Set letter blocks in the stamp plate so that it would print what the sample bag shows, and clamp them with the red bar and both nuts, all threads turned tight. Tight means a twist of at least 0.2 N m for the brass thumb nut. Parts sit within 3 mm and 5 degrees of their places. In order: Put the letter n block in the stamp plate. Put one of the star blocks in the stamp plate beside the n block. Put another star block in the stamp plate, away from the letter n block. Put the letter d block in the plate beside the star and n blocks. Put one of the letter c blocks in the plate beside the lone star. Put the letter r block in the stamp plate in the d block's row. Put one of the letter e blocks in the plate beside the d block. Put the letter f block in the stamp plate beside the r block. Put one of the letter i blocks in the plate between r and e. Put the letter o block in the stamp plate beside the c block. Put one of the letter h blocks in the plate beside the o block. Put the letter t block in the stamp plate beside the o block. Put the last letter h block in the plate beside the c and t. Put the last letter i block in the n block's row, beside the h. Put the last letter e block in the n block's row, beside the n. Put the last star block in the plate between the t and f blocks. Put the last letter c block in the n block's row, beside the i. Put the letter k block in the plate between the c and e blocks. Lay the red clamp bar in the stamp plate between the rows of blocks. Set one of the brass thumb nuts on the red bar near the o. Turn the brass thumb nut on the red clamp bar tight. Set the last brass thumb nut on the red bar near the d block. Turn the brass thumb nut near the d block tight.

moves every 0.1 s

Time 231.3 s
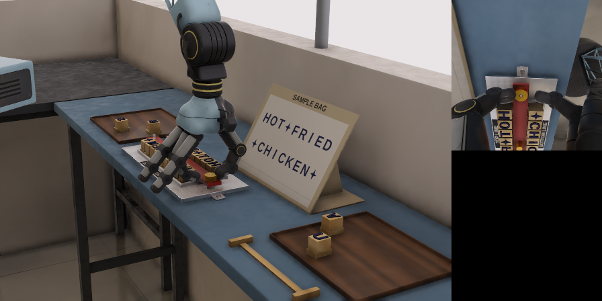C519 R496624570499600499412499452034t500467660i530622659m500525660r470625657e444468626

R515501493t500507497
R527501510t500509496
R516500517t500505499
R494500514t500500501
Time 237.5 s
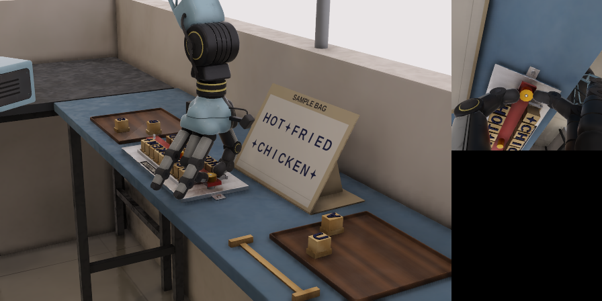C519 R498625572499600499436498424021t500476658i530622660m500521660r470624657e446467624

Rt500504500m500495500
Rt500501498i500502498m500493497r500499501
R499500500t500507494i500499501m500483490r500494505
Rt500513491i500495504m500475484r500493506
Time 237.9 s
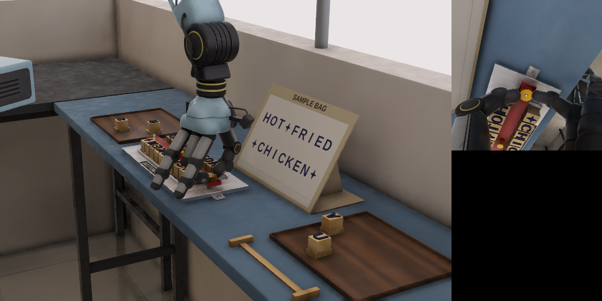C519 R498625572499600499435498424018t500478657i530620661m500519660r470622659e445467624

Ri500492506r500492506
R500500501500505500500t500516492i500491507m500475485r500492506
R500501501500512500500i500492506m500474485r500492506
R500501501500516500500i500492505r500492505
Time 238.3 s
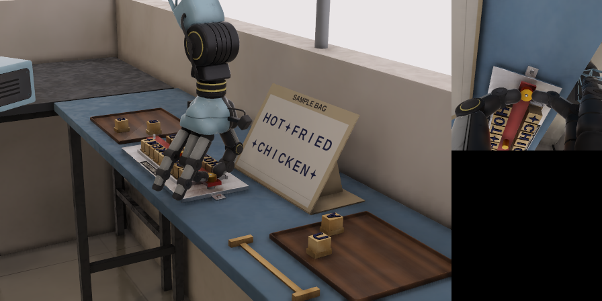C519 R498625573499600499428499431017t500478658i530611668m500519660r470612666e445467625

R500501500500517500500i500496503r500492505
R500501500500515500500i500497502r500492505
R500500500500498500500i500496502r500492505
Ri500499501r500492505
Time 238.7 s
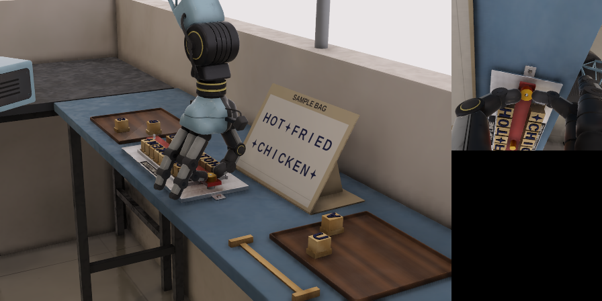C519 R498625573499600499423499436017t500478658i530605672m500519660r470603672e445468625

Ri500499501r500491504
Ri500497501r500494503
Ri500499500r500496502
Rt500512493i500502499m500478488
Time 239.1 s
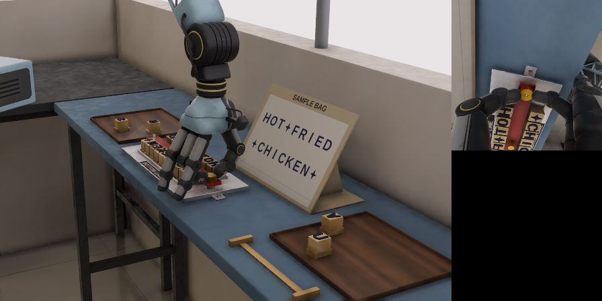C519 R498625573499600499423499436017t500478658i530600675m500519660r470596676e445467625

Rt500505498i500506496m500491496r500500499
Rt500499500i500506496m500499500r500501499
Rm500501500
Rt500499500
Rt500499500m500501500
